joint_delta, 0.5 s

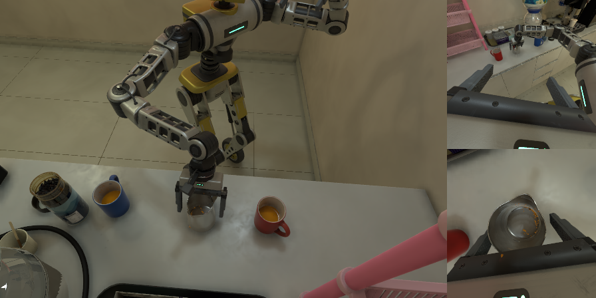R joints 78 68 -76 85 -116 82 65, 516 -493 58, 27 -30 -91, -74 -67 0, 110. L joints 80 36 -17 123 -73 87 2, 312 68 396, 23 -87 -43, -96 -14 -22, 110. Torso joints 404. Camera 777 -654 749, -44 41 -80, 65 76 2

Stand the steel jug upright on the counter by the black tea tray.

R599538518620544638538501
